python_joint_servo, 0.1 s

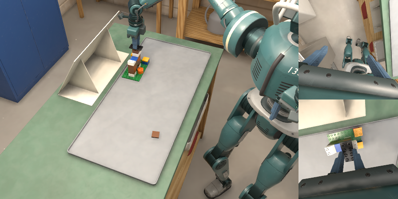R joints 9 115 -46 85 -59 60 28, 279 -651 159, 1 -1 -100, -81 -59 0, 25. L joints -19 133 56 121 -41 90 -120, 296 192 404, 0 0 -100, 0 -100 0, 110. Torso joints 452. Base. Camera 908 391 1089, -38 -56 -74, -83 56 0
right.servo_j([0.162, 2.003, -0.798, 1.480, -1.025, 1.047, 0.495])
right.gripper.move(0.025)
left.servo_j([-0.332, 2.320, 0.984, 2.113, -0.714, 1.578, -2.098])
left.gripper.move(0.110)
torso.move(0.452)
base.move(0.000, 0.000, 0.000)

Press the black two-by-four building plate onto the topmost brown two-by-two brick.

right.servo_j([0.157, 1.993, -0.799, 1.478, -1.030, 1.038, 0.497])
right.gripper.move(0.000)
left.servo_j([-0.332, 2.321, 0.985, 2.112, -0.714, 1.577, -2.098])
